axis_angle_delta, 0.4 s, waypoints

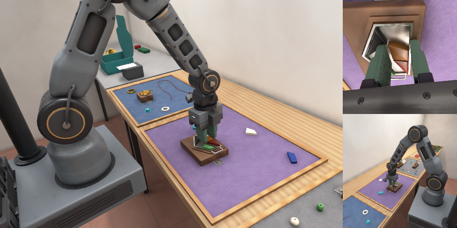R 427 -69 49, 0 -1 -100, 100 3 0, 29. Base. Camera 21 -557 477, 44 76 -47, 83 -55 -11

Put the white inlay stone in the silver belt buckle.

position: 0.5 -0.1 1.2
base: 0.0 0.0 0.0
